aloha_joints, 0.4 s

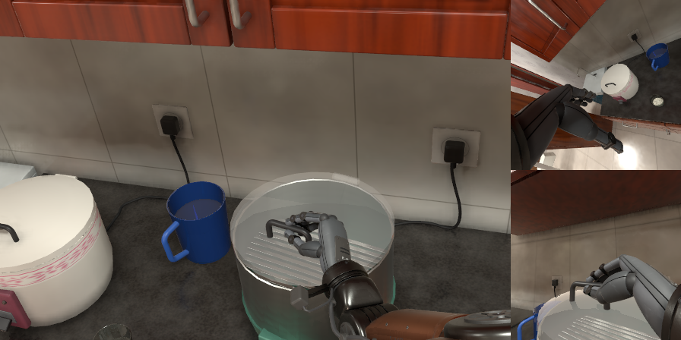R joints -78 -82 -129 96 88 49 -145, 427 -495 1112, 89 33 -30, 45 -67 59, 1, tips 13 30 104, 18 46 106, 4 40 105, -11 39 102. L joints -46 25 -2 111 -60 44 83, 424 -70 1376, 0 0 -100, -100 0 0, 81, tips 13 10 103, 18 -89 104, 3 -89 105, -11 -90 102. Torso joints 401. Camera -224 -210 1788, 74 -27 -61, -44 -89 -13
[-0.799, 0.438, -0.040, 1.945, -1.050, 0.766, 1.441, 1.00, 0.013, 0.010, 0.103, 0.018, -0.089, 0.104, 0.003, -0.089, 0.105, -0.011, -0.090, 0.102, -1.365, -1.429, -2.259, 1.668, 1.539, 0.856, -2.536, 0.01, 0.013, 0.030, 0.104, 0.018, 0.046, 0.106, 0.004, 0.040, 0.105, -0.011, 0.039, 0.102, 0.401]

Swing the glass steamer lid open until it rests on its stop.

[-0.800, 0.438, -0.039, 1.946, -1.050, 0.767, 1.441, 1.00, 0.013, 0.010, 0.103, 0.018, -0.089, 0.104, 0.003, -0.089, 0.105, -0.011, -0.090, 0.102, -1.346, -1.289, -2.181, 1.757, 1.681, 0.714, -2.460, 0.00, 0.015, 0.047, 0.098, 0.017, 0.036, 0.101, 0.004, 0.038, 0.103, -0.011, 0.039, 0.102, 0.401]
